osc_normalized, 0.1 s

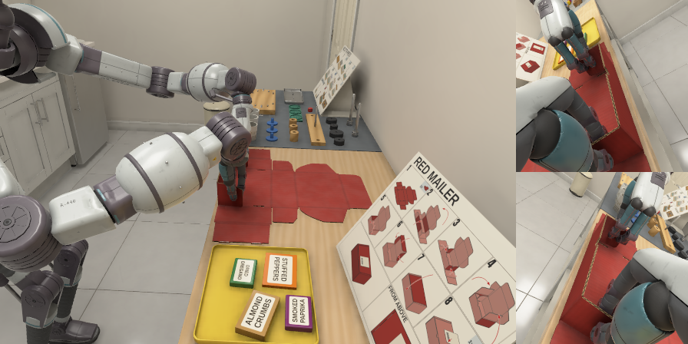R 756 -112 912, 4 0 -100, 13 99 1, 0, tips 22 49 153, 29 66 154, 6 66 154. L 751 129 912, 4 -1 -100, -16 99 -2, 0, tips 21 -49 153, 30 -67 154, 6 -68 155. Base. Camera 847 -1011 1460, -3 88 -47, 100 4 3

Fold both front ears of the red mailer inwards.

[0.002, 0.031, 0.001, -0.003, 0.001, 0.174, 1.00, 0.000, 0.000, 0.000, 0.000, 0.000, 0.000, 0.000, 0.000, 0.000, 0.002, -0.029, -0.005, 0.005, 0.000, -0.167, 1.00, 0.000, 0.000, 0.000, 0.000, 0.000, 0.000, 0.000, 0.000, 0.000, 0.000, 0.000, 0.000]
